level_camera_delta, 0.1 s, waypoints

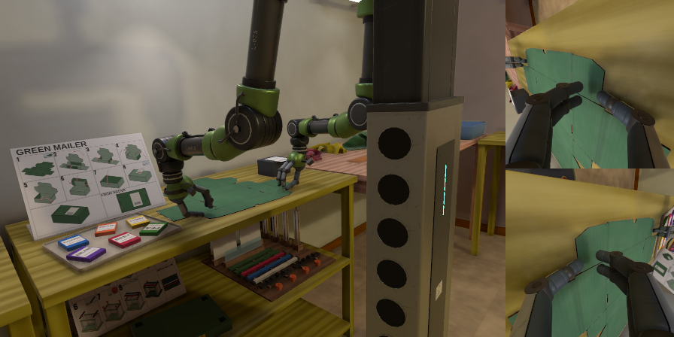R 104 348 1259, -50 75 -43, -57 -66 -49, 18, tips 0 -18 145, 12 17 146, -12 17 146. L -184 347 1031, 53 75 40, -60 66 -44, 19, tips 0 18 145, 12 -18 146, -12 -18 146. Base. Camera 373, -1 21 98, 100 7 0

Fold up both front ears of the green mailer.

R517502481499498501502t500497502i500500500m500500500 L535500470500494499501t500501501i500500501m500500501 B500500500
